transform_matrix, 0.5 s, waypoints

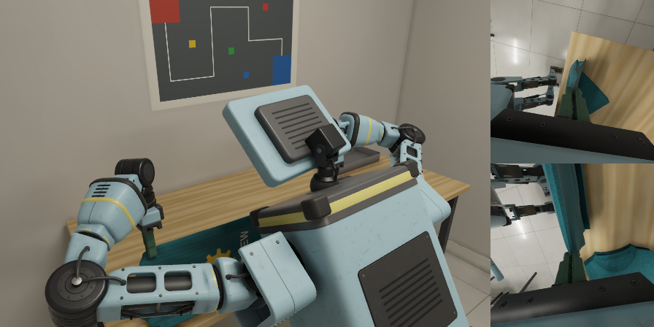R 346 -255 233, -16 -1 -99, 99 0 -16, 4. L 353 378 234, -16 -1 -99, 99 0 -16, 4. Base. Camera -395 596 779, 76 -52 -39, -57 -82 -2
right matrix: -0.005 0.988 -0.155 0.346 1.000 0.004 -0.006 -0.255 -0.006 -0.156 -0.988 0.233; gripper: 0.004
left matrix: 0.002 0.986 -0.165 0.353 1.000 -0.003 -0.005 0.378 -0.006 -0.165 -0.986 0.234; gripper: 0.004
base: 0.000 0.000 0.000

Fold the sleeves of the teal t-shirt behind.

right matrix: -0.006 0.988 -0.156 0.354 1.000 0.005 -0.007 -0.256 -0.006 -0.156 -0.988 0.216; gripper: 0.002
left matrix: 0.003 0.987 -0.161 0.361 1.000 -0.003 -0.005 0.378 -0.006 -0.161 -0.987 0.217; gripper: 0.001
